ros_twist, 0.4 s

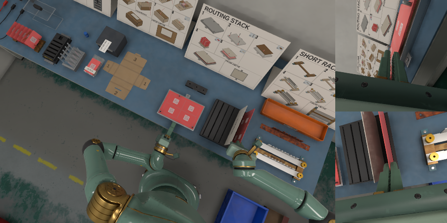R 491 -110 136, 51 3 -86, 4 -100 -1, 1. L 437 193 40, 100 3 -5, -5 0 -100, 6. Base. Camera 290 151 1101, 18 9 -98, 48 -87 0

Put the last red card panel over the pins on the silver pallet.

right_twist: {linear: {x: 0.001, y: 0.001, z: 0.185}, angular: {x: 0.00, y: 0.00, z: 0.00}}
right_gripper: {position: 0.000}
left_twist: {linear: {x: -0.003, y: -0.008, z: 0.020}, angular: {x: -0.10, y: -0.10, z: -0.09}}
left_gripper: {position: 0.028}
cmd_vel: {linear: {x: 0.000, y: 0.000}, angular: {z: 0.000}}
